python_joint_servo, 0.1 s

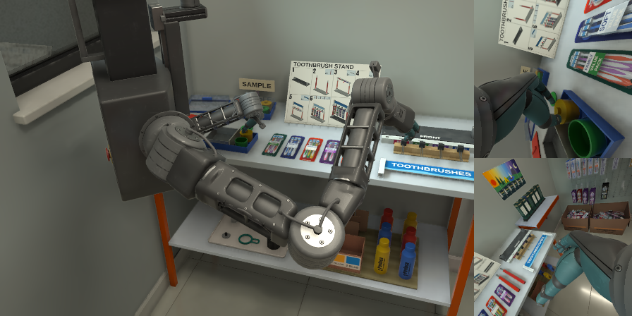R joints 56 51 -37 109 -117 75 -87, 606 -186 342, 18 74 -65, 86 -44 -27, 96, tips 15 -12 123, 21 106 124, 4 106 125, -13 107 122. L joints 4 30 -6 111 -18 -100 24, 453 470 59, -31 48 -82, -83 -55 -1, 15, tips 15 -26 124, 15 -69 126, 6 -43 73, -10 -40 65. Torso joints 392. Base. Camera -86 -1053 871, 26 82 -51, 94 -33 -6
right.servo_j([0.986, 0.887, -0.644, 1.905, -2.044, 1.305, -1.519])
right.gripper.move(0.096)
right.move_thumb(0.015, -0.012, 0.123)
right.move_index(0.021, 0.106, 0.124)
right.move_middle(0.004, 0.106, 0.125)
right.move_ring(-0.013, 0.107, 0.122)
left.servo_j([0.066, 0.526, -0.102, 1.946, -0.317, -1.751, 0.424])
left.gripper.move(0.015)
left.move_thumb(0.015, -0.026, 0.124)
left.move_index(0.015, -0.069, 0.126)
left.move_middle(0.006, -0.043, 0.073)
left.move_ring(-0.010, -0.040, 0.065)
torso.move(0.392)
base.move(0.000, 0.000, 0.000)

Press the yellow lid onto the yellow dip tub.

right.servo_j([0.987, 0.886, -0.644, 1.904, -2.044, 1.305, -1.519])
left.servo_j([0.116, 0.525, -0.079, 1.935, -0.315, -1.801, 0.411])
left.gripper.move(0.006)
left.move_thumb(0.016, -0.034, 0.123)
left.move_index(0.016, -0.061, 0.125)
left.move_ring(-0.010, -0.040, 0.064)
